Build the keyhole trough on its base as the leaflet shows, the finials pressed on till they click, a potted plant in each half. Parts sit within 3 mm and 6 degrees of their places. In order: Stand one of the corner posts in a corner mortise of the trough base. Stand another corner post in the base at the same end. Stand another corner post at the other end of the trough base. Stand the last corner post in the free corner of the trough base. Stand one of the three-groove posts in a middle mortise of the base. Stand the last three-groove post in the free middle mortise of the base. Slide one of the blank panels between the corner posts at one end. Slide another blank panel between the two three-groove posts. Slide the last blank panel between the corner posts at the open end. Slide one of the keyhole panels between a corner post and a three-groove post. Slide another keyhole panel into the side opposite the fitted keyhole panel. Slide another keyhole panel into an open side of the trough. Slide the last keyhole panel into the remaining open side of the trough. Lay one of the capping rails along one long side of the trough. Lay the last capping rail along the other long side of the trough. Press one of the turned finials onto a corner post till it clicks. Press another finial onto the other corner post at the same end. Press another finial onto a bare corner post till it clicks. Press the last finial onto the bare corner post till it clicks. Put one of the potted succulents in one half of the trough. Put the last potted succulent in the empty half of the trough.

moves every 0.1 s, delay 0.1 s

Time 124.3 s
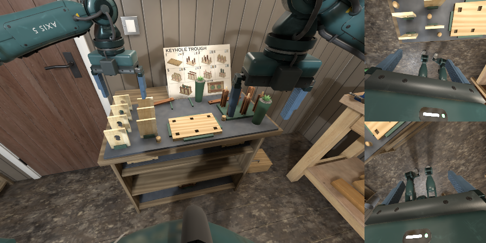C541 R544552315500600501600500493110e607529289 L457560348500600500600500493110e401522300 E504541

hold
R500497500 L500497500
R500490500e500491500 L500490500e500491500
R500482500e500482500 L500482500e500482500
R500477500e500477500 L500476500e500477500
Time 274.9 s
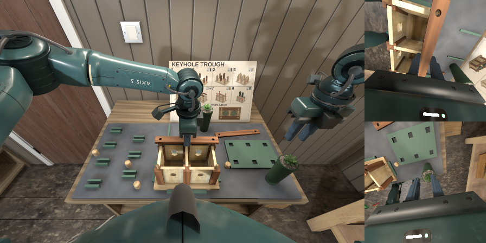C546 R582584316500600500600500500028e631535260 L506601326501600500500500600025e434527310 E500545

L500509500
L500507500
L500505500
L500503500
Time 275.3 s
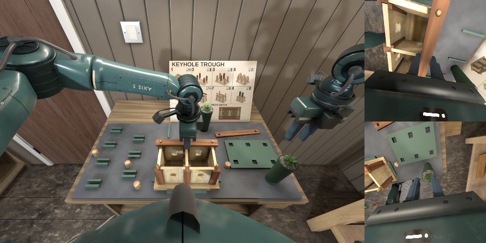C546 R582584316500600500600500500028e631535260 L506605326501600500500500600025e434529311 E500545

hold
hold
L500501500500500501514
L500501500500500501512
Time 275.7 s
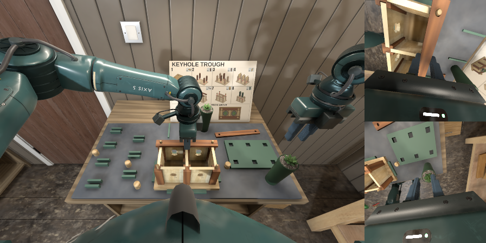C546 R582584316500600500600500500028e631535260 L506606326502600500500500600025e434529311 E500545

hold
hold
hold
hold
R496506513500507500500 L494487500
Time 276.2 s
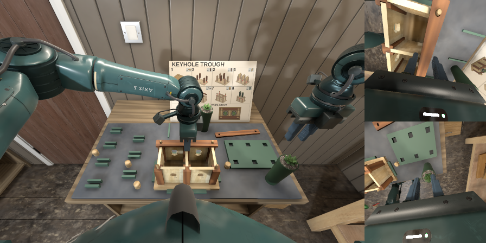C546 R582584316500600500600500500028e631535260 L506606326501600500500500600037e435529311 E500545

R492513526500514500500 L486474500
R488519535500521500500 L471472501
R487521540501526500509 L458479501
R486521541501530500500 L450483500e452487483
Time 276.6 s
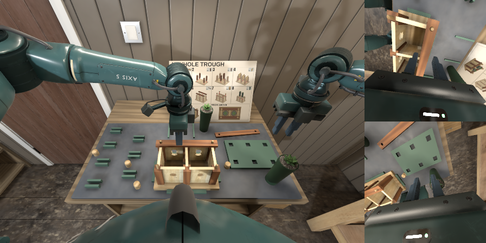C546 R578590328500600500597500477028e627536268 L497597326501600500500500600037e427525309 E500545

R487520540501531500500 L447485500
R488519537501531500500 L448486500
R489520536500531500500 L448486500499499500500
R488521537500531500500 L447486500
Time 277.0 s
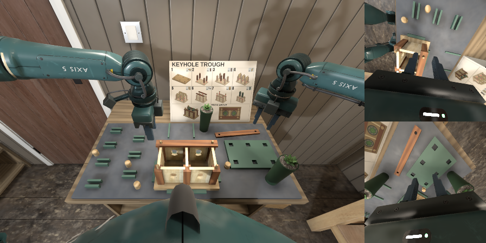C546 R573598345499600500577501436037e619538283 L474590327501600500500500600037e407521301 E500545

R488523536501532499500 L447486500
R490528532501531499500 L448486500e465498468
R492535528501530500500 L448486500
R494538520501526500500e479515514 L449487500
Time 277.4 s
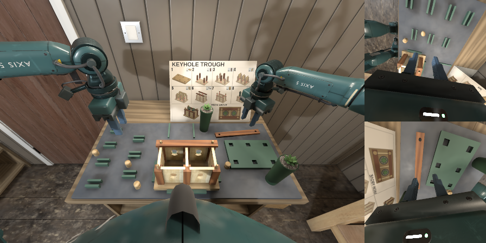C546 R568609359500600500540500408037e607543294 L451584327501600500499500600037e390521287 E500545

R496537512501521500500 L450487501
R498529506501514500500 L457492500500500500500
R500521502501508500500 L467498500
R500510501 L480507500
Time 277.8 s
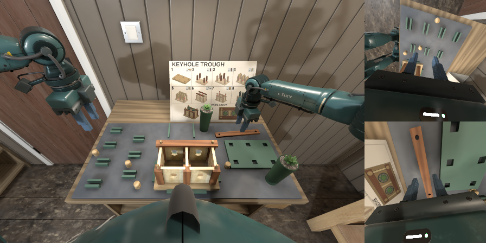C546 R566623364500600500513500401037e599550299 L431580327502600500499500600037e379523274 E500545

R500503500 L491514500
R500501500500500500500 L498511500
L500504500
hold
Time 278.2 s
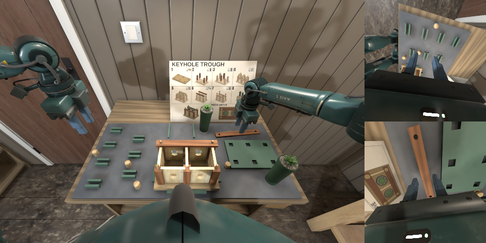C546 R566625364500600500512500401037e599551299 L428583327502600500499500600037e376526271 E500545

hold
hold
R501511500
R501522500501501500500
R501524500
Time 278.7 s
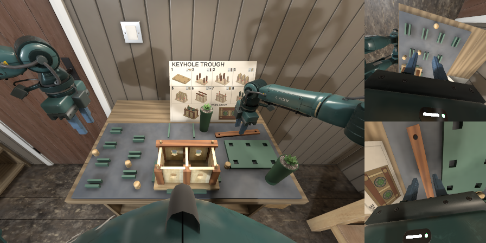C546 R566628364500600500512501401037e599552299 L428583327501600500499500600037e376526271 E500545

R501517500
R500509500
R499504500
hold
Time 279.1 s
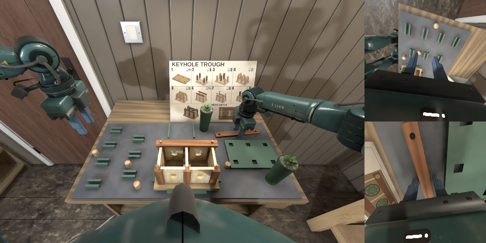C546 R567635364500600501511501401037e597556299 L428583327501600500499500600037e376526271 E500545

R500500500
R500500500500500500463
hold
hold
hold
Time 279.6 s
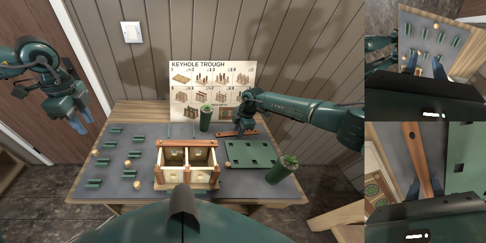C546 R566635364500600501511501401026e597556299 L428583327501600500499500600037e376526271 E500545

hold
hold
R500484500
R499466499
R495453495 L500500500
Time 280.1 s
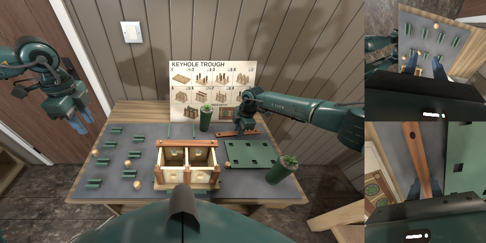C546 R566633364500600501511501401025e598555299 L428584327501600500499500600037e376526271 E500545

R489451489499501500500
R480456481499502500500
R472463474
R467473468499502500500
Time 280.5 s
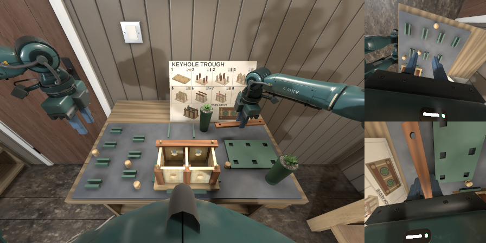C546 R561613359500600501510501400025e603545297 L428584327501600500499500600037e376526271 E500545

R462479464
R461483463499502500500e498490502
R462483464500502500500e496488504
R461483463500502501500
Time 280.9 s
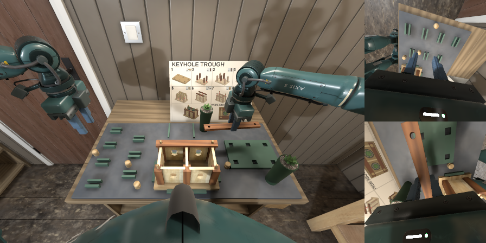C546 R546603345500600501507501400025e604541296 L428584327501600500499500600037e376526271 E500545

R461483463499502501500
R461484464499502500500
R460483464499502500500
R461483463
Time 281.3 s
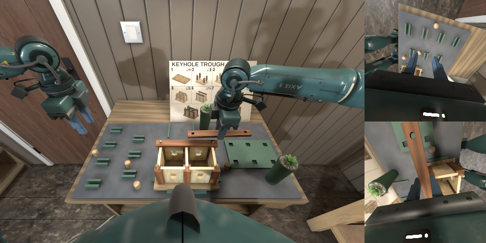C546 R530595329500600501504501400025e599537300 L428583327501600500499500600037e376526271 E500545

R462483464500502500500
R462486465
R464493467500501501500
R473508474499501501500
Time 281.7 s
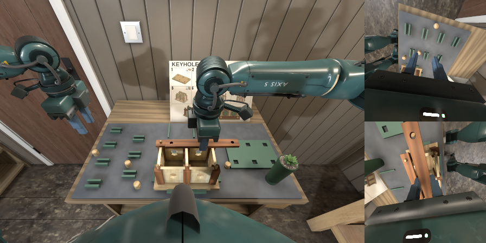C546 R513588313500600501501501400025e588533306 L428583327501600500499500600037e376526271 E500545

R482522482
R491526491
R497522497e496509502
R499512500e498502500
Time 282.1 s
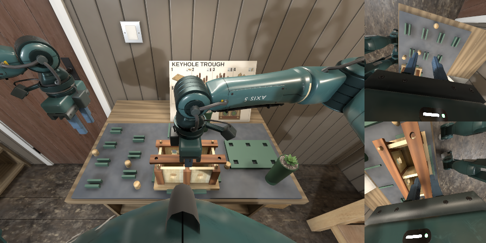C546 R505595304500600500500500400025e580537309 L428583327501600500499500600037e376526271 E500545

R500505501501501500500
R500501500
R500499500500500500500
hold
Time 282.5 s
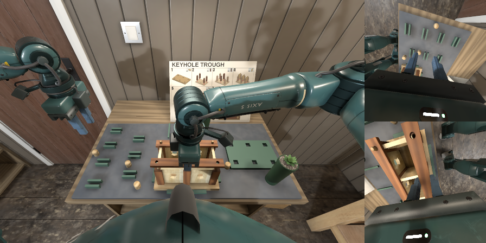C546 R504599304500600501499501400025e579538309 L428584327501600500499500600037e376526271 E500545

hold
hold
R501502500
R501503500500499499500
R501504500
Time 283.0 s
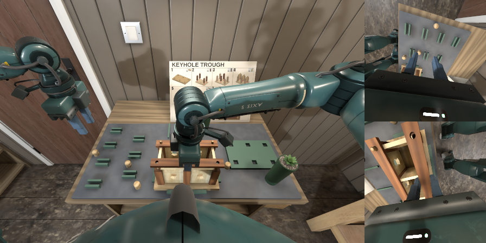C546 R505600304500600500500500400025e579538309 L428584327501600500499500600037e376526271 E500545

R500505500
R500507500
R500508500
R500509500
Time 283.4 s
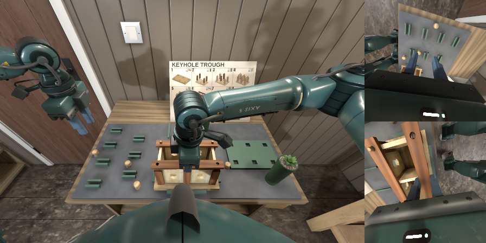C546 R505602304500600500501500400025e579539309 L428584327501600500499500600037e376526271 E500545

R500509500
R500507500
R500505500
R500503500
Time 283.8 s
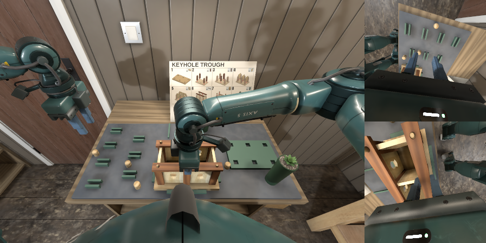C546 R505605305500600500501500400025e579541309 L428584327501600500499500600037e376526271 E500545

hold
hold
R500500500500500500514
R500500500500500500512
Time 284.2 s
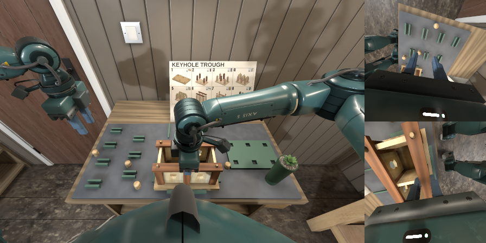C546 R505606305500600500501500400025e579541309 L428584327501600500499500600037e376526271 E500545

hold
hold
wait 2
R505486501500499500500 L492509504500492500500
R513473503500498500500 L484518507500483500500
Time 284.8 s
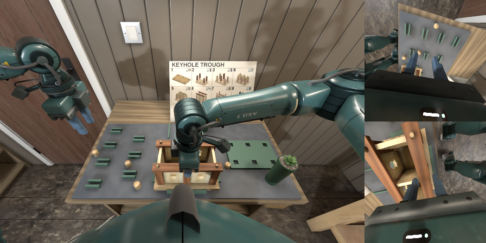C546 R505606305500600500501500400037e579541309 L428584327501600500499500600037e376526271 E500545

R528473507500497500500 L479523509500475500500
R543480509500496500500 L479524510500471500503
R551484511500496500500 L481524509500469500500
R552486512500496500500 L483524507499470501500e499504499
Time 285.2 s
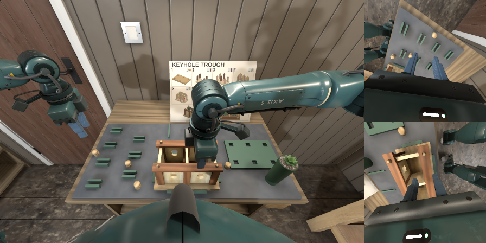C546 R516596307500600501505501400037e591536304 L420593331502600500466500594040e375529270 E500545

R551486512500495499500 L485524506499470500500e501503502
R552486511500494499500 L488525507500469500500
R552486511500494500500 L490528505500469501500
R552487511499495500500 L491528504500471501500
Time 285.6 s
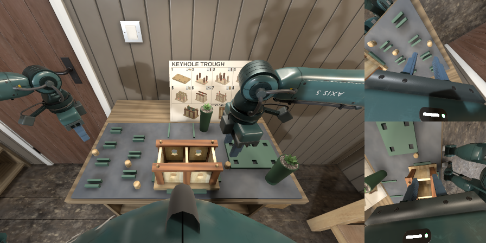C546 R539589312500600501512501401037e611533291 L413603334502600499427502569040e375531271 E500545

R552487512499495499500e528495465 L493529503500473500500
R552486512500495499500 L495529502500476500500
R551486511500495500500 L498524501501484500500
R550487511500496500500 L500518500501490501500
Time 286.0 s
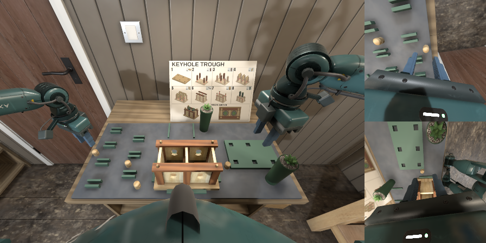C546 R561583317500600501520501402037e624533275 L410616336502600499406502534040e376535273 E500545

R542492509500497499500 L500509500
R533498507500498499500 L500503500500499500500
R521507504500498500500
R510514502
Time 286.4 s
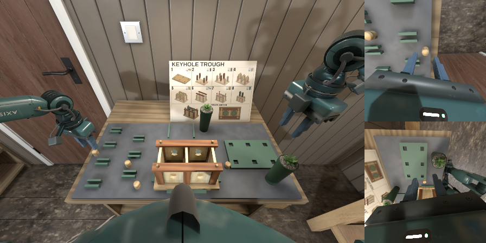C546 R579579321500600501525501403037e629534265 L410621336501600500403501526040e377537274 E500545

R503511501 L500500500
hold
hold
hold
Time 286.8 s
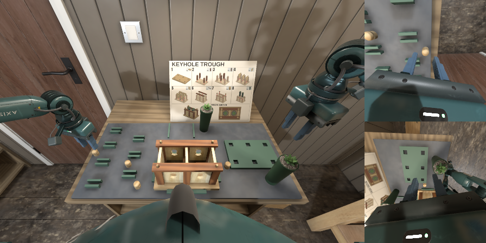C546 R582583321499600501526501403037e630535263 L410621336501600500403501526040e377537274 E500545

L500509501
L501518502501499501500
L500522501
L500521500
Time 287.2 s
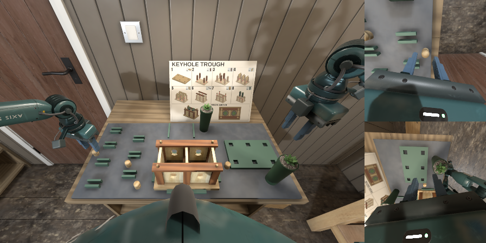C546 R582583321500600501526501403037e630535263 L410626336501600501403500525040e378538275 E500545

L500518500
L500513501
L500507501
hold
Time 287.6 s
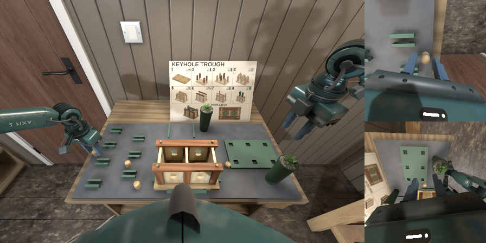C546 R582583321500600501526501403037e630535263 L410633336501600501403500525040e379541277 E500545

hold
L500500500500500500460
hold
hold
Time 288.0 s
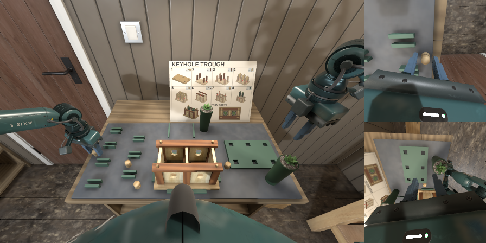C546 R582583322499600501526501403037e630535263 L410633336501600501403500525033e379541278 E500545

hold
hold
hold
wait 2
L503485499e498492498
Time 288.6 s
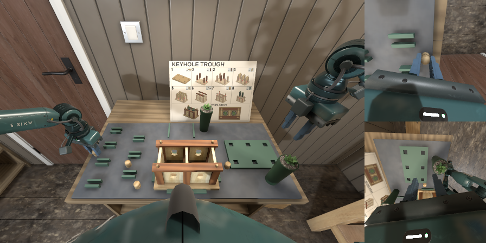C546 R582583321499600501526501403037e630535263 L410633336501600501403500525021e379541278 E500545

L507470499e496487494
L517463498e498485496
R500501500 L529465496e501486501
L539471495e505488507
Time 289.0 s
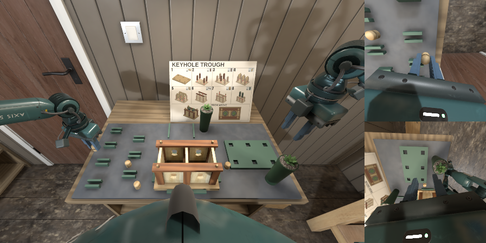C545 R582583321500600501526501403037e630535263 L416621335500600502403500525021e378537276 E500545

L544476495e511489515
L546479494e513490517
L546479494500500499500e516488518
L547479494e519489520
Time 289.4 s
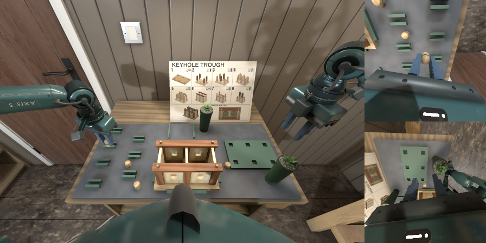C546 R582584322500600501526501403037e630535263 L435611333500600501403500525021e382532281 E500545

L547479495
L546479495
L546479494
L547478494
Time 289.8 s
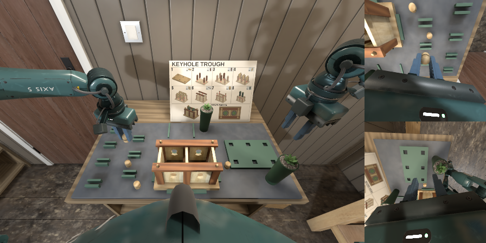C546 R582583322500600501526501403037e630535263 L455601330501600501403501525021e391527290 E500545

L547479495499500499500e530486520
L544480495
L540482496
L532491496
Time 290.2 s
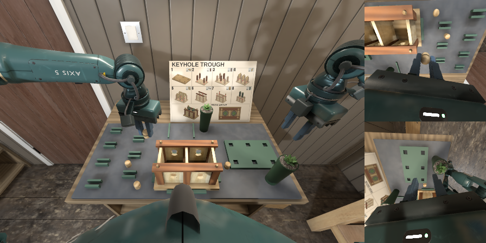C546 R582584322500600501526501403037e630535263 L474592327501600500403501525021e403522299 E500545

L524500497
L513509498
L505514500
L501511501
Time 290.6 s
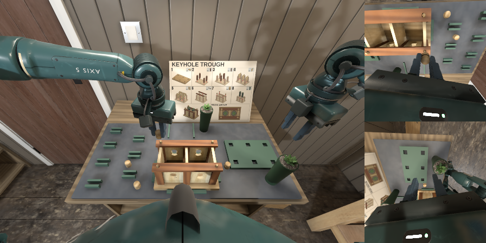C546 R582584322500600501526501403037e630535263 L483593326501600500403501525021e412521303 E500545

hold
hold
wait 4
L500503500
L500505500
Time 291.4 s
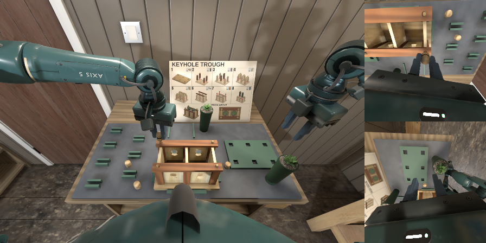C546 R582584322499600501526501403037e630535263 L483595327502600500403502525021e412523303 E500545

L500508500
L500509500
L500508500
L500507500
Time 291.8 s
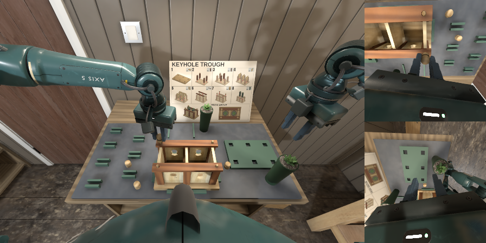C546 R582584322499600501526501403037e630535263 L483598327502600500403502525021e412524304 E500545

L500505500
L500504500
hold
hold
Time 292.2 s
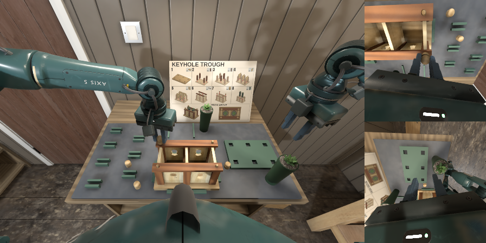C546 R582584322499600501526501403037e630535263 L483600327502600500403502525021e413526304 E500545

hold
L500502500
L500505500
L500506500
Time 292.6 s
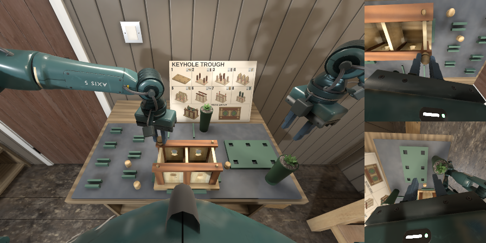C546 R582584322499600501526501403037e630535263 L483601327502600500403502525021e413526304 E500545

L500507499
hold
hold
L499504500
L499501499
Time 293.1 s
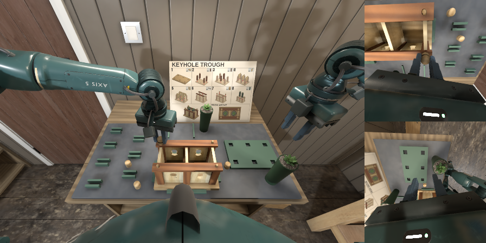C545 R582584322499600501526501403037e630535264 L483601327502600501403502525021e413526305 E500545

L499499499
L500498500
L500497500
hold
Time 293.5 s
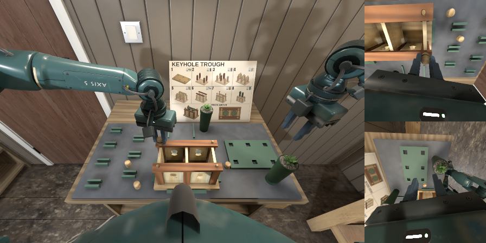C546 R582584322500600501526501403037e630535263 L483601327502600500403502525021e413526304 E500545

hold
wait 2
L500501500
L500503500
L500503500
